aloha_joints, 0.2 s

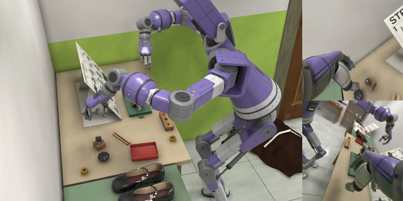R joints 104 72 -68 113 116 -74 -54, 420 -220 142, 0 0 -100, 0 100 0, 49, tips 15 15 124, 24 79 126, 7 79 126, -10 40 66. L joints 127 56 -88 94 64 -72 52, 626 286 189, 2 0 -100, -98 -19 -2, 47, tips 15 -16 124, 23 -77 125, 6 -78 125, -10 -40 66. Torso joints 366. Base. Camera 335 1490 1155, 4 -80 -59, -100 -2 -3
[2.209, 0.980, -1.536, 1.645, 1.121, -1.249, 0.916, 0.49, 0.015, -0.016, 0.124, 0.023, -0.077, 0.125, 0.006, -0.078, 0.125, -0.010, -0.040, 0.066, 1.815, 1.264, -1.190, 1.966, 2.033, -1.292, -0.934, 0.51, 0.015, 0.015, 0.124, 0.024, 0.079, 0.126, 0.007, 0.079, 0.126, -0.010, 0.040, 0.066, 0.366, 0.000, 0.000, 0.000]

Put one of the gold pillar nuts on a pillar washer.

[2.160, 1.008, -1.524, 1.507, 1.138, -1.172, 0.788, 0.49, 0.015, -0.016, 0.124, 0.023, -0.078, 0.125, 0.006, -0.079, 0.125, -0.010, -0.040, 0.067, 1.815, 1.264, -1.190, 1.966, 2.032, -1.292, -0.934, 0.51, 0.015, 0.015, 0.124, 0.024, 0.079, 0.126, 0.007, 0.080, 0.126, -0.010, 0.040, 0.065, 0.366, 0.000, 0.000, 0.000]
